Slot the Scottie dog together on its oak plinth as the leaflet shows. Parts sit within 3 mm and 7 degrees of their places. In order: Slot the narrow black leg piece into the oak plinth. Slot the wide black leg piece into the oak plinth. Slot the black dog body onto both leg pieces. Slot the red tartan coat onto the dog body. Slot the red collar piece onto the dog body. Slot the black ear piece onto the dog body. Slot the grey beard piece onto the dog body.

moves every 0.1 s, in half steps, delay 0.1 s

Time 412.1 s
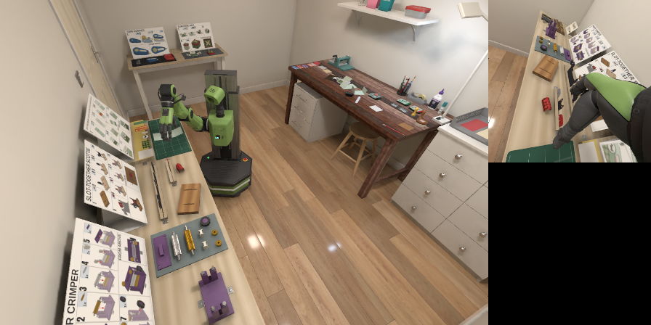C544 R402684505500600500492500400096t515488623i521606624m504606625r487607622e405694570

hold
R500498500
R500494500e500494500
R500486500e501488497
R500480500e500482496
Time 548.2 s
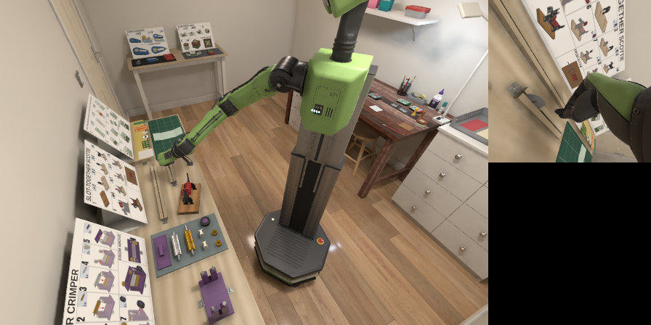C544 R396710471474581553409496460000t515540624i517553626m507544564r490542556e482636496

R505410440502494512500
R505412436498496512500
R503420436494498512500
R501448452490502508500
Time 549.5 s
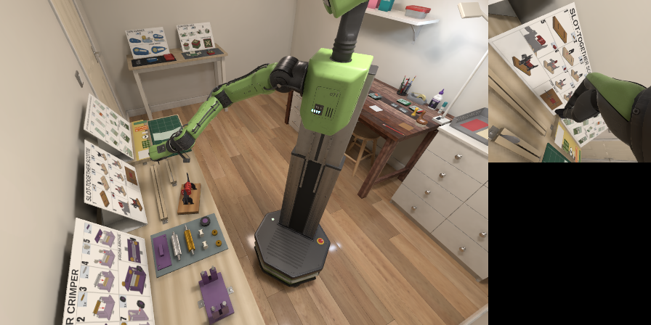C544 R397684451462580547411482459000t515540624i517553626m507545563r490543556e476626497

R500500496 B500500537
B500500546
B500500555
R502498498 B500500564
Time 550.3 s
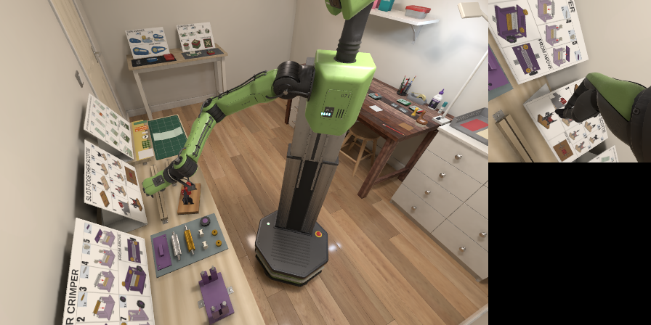C544 R406684395450580534427482434000t515540624i517553626m507545563r490543556e468627463

B500500583
R503498499 B500500583
B500500580
B500500577
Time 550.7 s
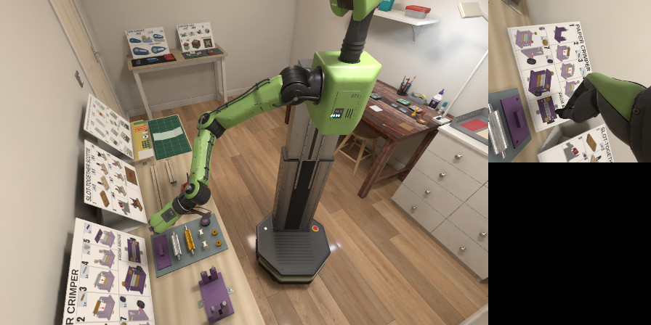C544 R425684354444580522444482419000t515540624i517553626m507545563r490543556e469627435

B500500572
R499500502 B500500567
B500500559
B500500551
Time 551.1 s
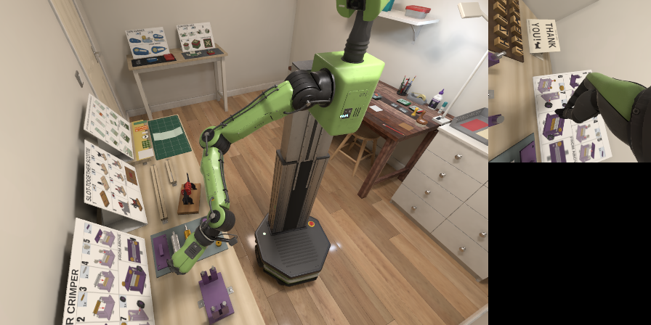C544 R449684322440580509463482409000t515540624i517553626m507545563r490543556e475627410

B500500542
R500500503 B500500531
B500500520
R497500502 B500500509
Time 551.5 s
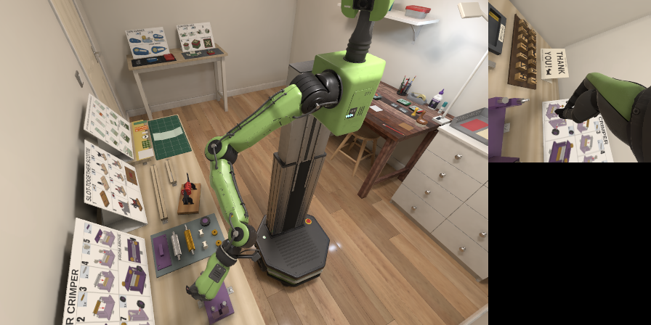C544 R466684307439580502474482405000t515540624i517553626m507545563r490543556e481627397

R497500502 B498500503
B492500502
B485500504
B477500506
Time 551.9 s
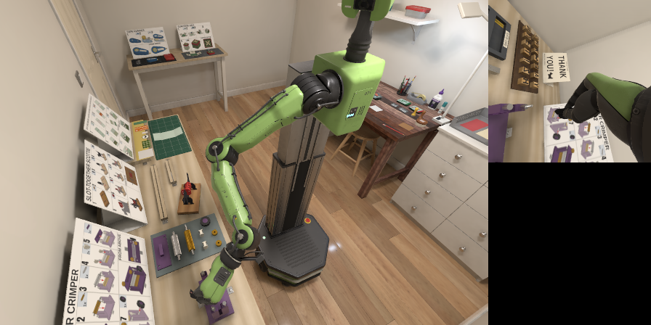C544 R469684305439579500477482404000t515540624i517553626m507545563r490543556e482627396

B470500508
B463500510
B457499512
B452499514
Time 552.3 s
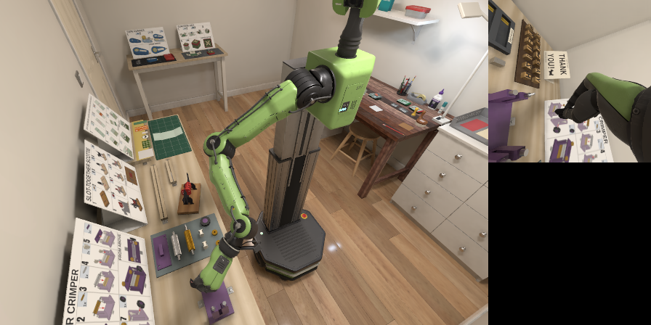C544 R468684313439579499479482404000t515540624i517553626m507545563r490543556e478627405

B446499515
B441499516
B437499518
B433499518
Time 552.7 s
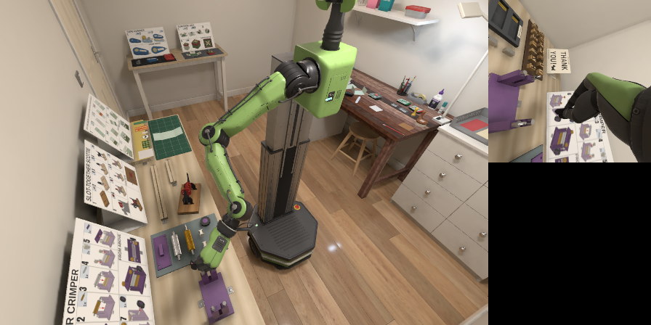C544 R466684328439580496483482403000t515540624i517553626m507545563r490543556e472627420

B430499519
B428499521
B426498521
B425498521
